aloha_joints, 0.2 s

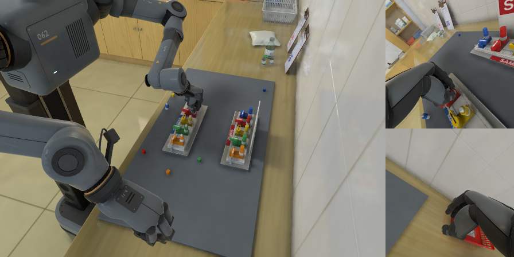R joints 99 94 -112 114 72 -38 49, 611 -352 250, 1 1 -100, 100 3 1, 28, tips 17 24 123, 25 68 125, 6 69 124, -13 40 67. L joints 50 57 -78 123 48 -112 160, 459 217 75, 0 0 -100, -12 -99 0, 5, tips 17 -37 123, 25 -59 124, 6 -59 124, -13 -40 62. Torso joints 701. Base. Camera 787 -545 755, -29 66 -69, 92 40 0
[0.879, 0.999, -1.355, 2.139, 0.846, -1.954, 2.790, 0.05, 0.017, -0.037, 0.123, 0.025, -0.059, 0.124, 0.006, -0.059, 0.124, -0.013, -0.040, 0.062, 1.726, 1.643, -1.950, 1.984, 1.251, -0.657, 0.862, 0.29, 0.017, 0.024, 0.123, 0.025, 0.068, 0.125, 0.006, 0.069, 0.124, -0.013, 0.040, 0.067, 0.701, 0.000, 0.000, 0.000]

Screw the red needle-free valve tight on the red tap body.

[0.897, 1.119, -1.472, 2.249, 0.626, -1.767, 2.508, 0.00, 0.020, -0.063, 0.112, 0.024, -0.047, 0.119, 0.006, -0.049, 0.119, -0.013, -0.040, 0.059, 1.725, 1.641, -1.950, 1.983, 1.250, -0.657, 0.865, 0.29, 0.017, 0.024, 0.123, 0.025, 0.068, 0.125, 0.006, 0.069, 0.124, -0.013, 0.040, 0.066, 0.701, 0.000, 0.000, 0.000]
